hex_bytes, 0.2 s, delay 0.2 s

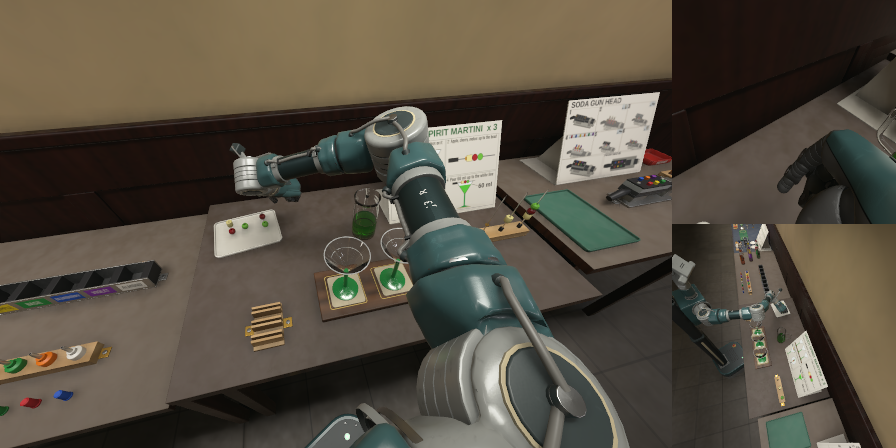R -170 475 578, -27 91 32, 77 0 64, 18, tips 15 24 124, 15 70 126, 7 43 74, -10 41 66, -22 40 59. Base. Head -38 46. Camera 1417, 0 72 69, 100 0 0

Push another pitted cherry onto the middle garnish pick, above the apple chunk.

8817328EC8147FA7E2CF8800800800800800800800800800800800800800800800800800800800800
